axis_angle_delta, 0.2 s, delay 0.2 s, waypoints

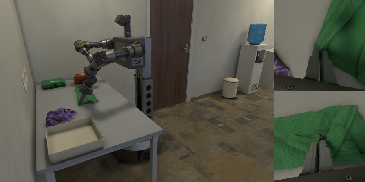R 446 -228 857, 63 4 -77, 1 -100 -4, 4. L 577 106 821, 50 -13 -86, -86 -1 -50, 4. Base. Camera 835 1636 1454, -44 -82 -36, -88 48 -2

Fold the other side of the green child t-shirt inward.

right position: -0.8 0.1 -4.5; rotation: 0.25 -0.84 -0.48 2.0; gripper: 0.6
left position: -0.3 0.1 -1.2; rotation: -0.03 -1.00 0.00 3.0; gripper: 0.6
base: 0.0 0.0 0.1
